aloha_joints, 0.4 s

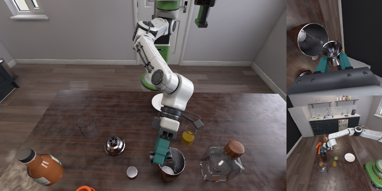R joints 26 102 -107 47 -109 50 -49, 1141 -75 1109, 72 -27 -63, 66 0 75, 33. Torso joints 430. Camera 1322 -110 1549, -71 -3 -70, -4 100 -1
[0.459, 1.784, -1.861, 0.815, -1.899, 0.875, -0.853, 0.35, 0.430]

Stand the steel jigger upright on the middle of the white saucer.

[0.366, 1.870, -2.066, 0.963, -2.232, 0.923, -0.688, 0.00, 0.429]
